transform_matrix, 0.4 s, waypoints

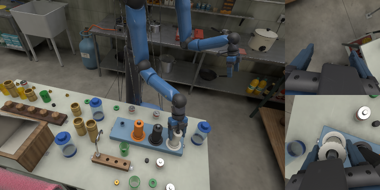R 559 -339 131, 29 -18 -94, -51 -86 1, 68. L 584 235 294, 42 -2 -91, -4 -100 0, 94. Base. Camera 716 -855 925, -46 54 -70, 73 68 6
right matrix: 0.812 -0.506 0.291 0.559 -0.474 -0.863 -0.178 -0.339 0.341 0.006 -0.940 0.131; gripper: 0.068
left matrix: 0.908 -0.042 0.416 0.584 -0.038 -0.999 -0.018 0.235 0.416 0.000 -0.909 0.294; gripper: 0.094
base: 0.000 0.000 0.000

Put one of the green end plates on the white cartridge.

right matrix: 0.810 -0.506 0.297 0.559 -0.475 -0.863 -0.172 -0.341 0.344 -0.002 -0.939 0.186; gripper: 0.060
left matrix: 0.908 -0.042 0.416 0.584 -0.038 -0.999 -0.018 0.235 0.416 0.001 -0.909 0.294
